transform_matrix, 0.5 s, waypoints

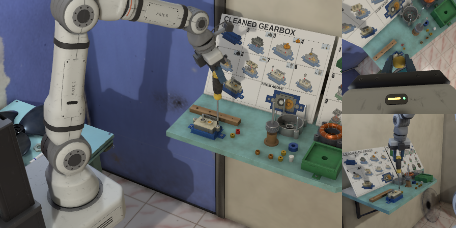R 562 -143 232, 33 -15 -93, -41 -91 0, 31. Camera -559 -1036 1108, 58 58 -58, 68 -73 -5
matrix: 0.850 -0.411 0.330 0.562 -0.383 -0.912 -0.150 -0.143 0.362 0.001 -0.932 0.232; gripper: 0.031

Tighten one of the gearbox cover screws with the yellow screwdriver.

matrix: 0.931 0.053 0.361 0.559 0.047 -0.999 0.025 -0.123 0.362 -0.007 -0.932 0.268; gripper: 0.022
